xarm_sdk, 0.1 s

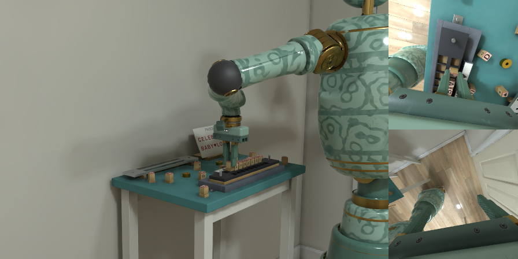R 339 -457 342, 0 0 -100, 0 -100 0, 110. L 313 340 68, 0 0 -100, 98 20 0, 17. Base. Camera -804 1380 438, 77 -61 -17, -62 -78 1
right.set_servo_cartesian([339.0, -457.4, 342.2, 179.9, -0.1, 0.2])
right.set_gripper_position(850)
left.set_servo_cartesian([313.4, 339.6, 68.0, 180.0, 0.0, 101.4])
left.set_gripper_position(130)
base.move(0.0, 0.0, 0.0)

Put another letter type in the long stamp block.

right.set_servo_cartesian([338.8, -457.4, 342.3, 179.9, -0.1, 0.2])
left.set_servo_cartesian([312.9, 340.2, 61.6, 179.9, 0.0, 101.4])
left.set_gripper_position(0)
